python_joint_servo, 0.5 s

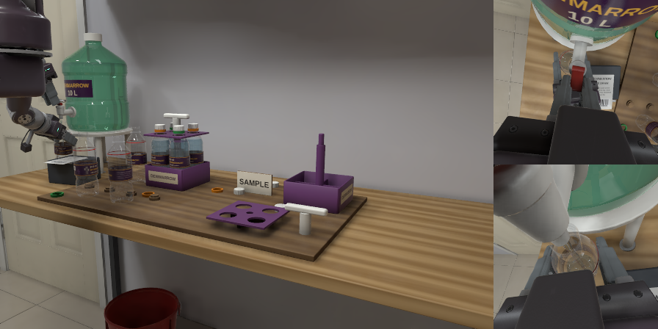R joints -41 84 23 30 76 -35 -41, 644 140 123, 86 1 -51, -7 -99 -13, 59. L joints -2 45 6 92 21 17 -33, 598 141 260, 36 -11 -93, -29 -96 0, 17. Torso joints 832. Base. Camera -576 -764 315, 96 20 -20, 20 -98 0
right.servo_j([-0.714, 1.469, 0.402, 0.523, 1.327, -0.619, -0.724])
right.gripper.move(0.059)
left.servo_j([-0.038, 0.778, 0.112, 1.599, 0.359, 0.288, -0.581])
left.gripper.move(0.017)
torso.move(0.832)
base.move(0.000, 0.000, 0.000)

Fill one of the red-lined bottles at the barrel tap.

right.servo_j([-0.713, 1.471, 0.400, 0.522, 1.328, -0.618, -0.725])
right.gripper.move(0.056)
left.servo_j([-0.040, 0.792, 0.109, 1.590, 0.343, 0.293, -0.563])
left.gripper.move(0.014)
